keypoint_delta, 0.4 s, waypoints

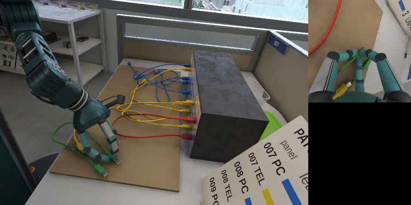R -86 415 344, 50 76 -42, -27 -33 -91, 11, tips 0 -16 151, 8 5 152, -13 8 152. Base. Camera 442, 4 57 82, 100 -7 0

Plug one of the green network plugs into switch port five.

R500500499495498491501505511t500499500i501500499m502499499 B500500500
